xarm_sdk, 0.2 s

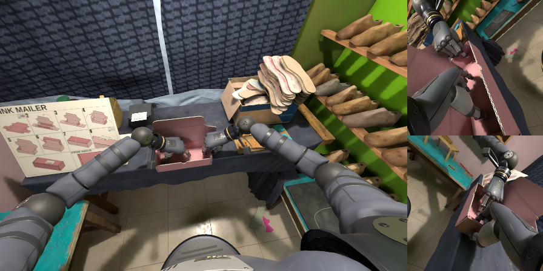R 504 -103 782, 7 24 -97, 2 97 24, 7, tips 14 31 123, 16 59 124, 7 46 62, -10 43 56, -22 41 51. L 521 36 765, 15 1 -99, -7 100 0, 62, tips 12 5 124, 14 -100 125, 6 -44 73, -10 -41 65, -21 -40 58. Base. Head -10 50. Camera 123 -14 1375, 64 -11 -76, -17 -98 0
right.set_servo_cartesian([504.0, -102.7, 781.7, 166.1, 3.7, 177.7])
right.set_gripper_position(61)
right.move_thumb(14.5, 30.7, 123.5)
right.move_index(16.3, 58.6, 124.0)
right.move_middle(6.6, 46.5, 61.5)
right.move_ring(-9.9, 42.8, 56.0)
right.move_little(-22.0, 41.5, 50.8)
left.set_servo_cartesian([520.5, 36.3, 765.1, 180.0, 8.7, -176.1])
left.set_gripper_position(545)
left.move_thumb(12.4, 4.7, 124.0)
left.move_index(14.2, -99.7, 125.1)
left.move_middle(6.0, -44.0, 72.8)
left.move_ring(-9.8, -40.8, 64.7)
left.move_little(-21.0, -39.7, 58.4)
base.move(0.0, 0.0, 0.0)
head.move(-10.1, 49.9)

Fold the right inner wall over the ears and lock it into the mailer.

right.set_servo_cartesian([504.3, -103.0, 777.2, 174.2, 3.6, 178.2])
right.set_gripper_position(0)
right.move_thumb(20.5, 67.5, 105.4)
right.move_index(22.9, 26.9, 105.8)
right.move_middle(6.5, 45.7, 63.2)
right.move_ring(-10.1, 43.0, 56.6)
right.move_little(-21.7, 41.5, 50.8)
left.set_servo_cartesian([520.0, 39.6, 753.4, 179.9, 8.1, -176.1])
left.set_gripper_position(521)
left.move_thumb(14.7, 3.7, 124.4)
left.move_index(14.4, -97.3, 125.1)
left.move_middle(6.0, -44.0, 72.9)
left.move_ring(-9.8, -40.8, 64.8)
left.move_little(-21.4, -39.7, 57.5)
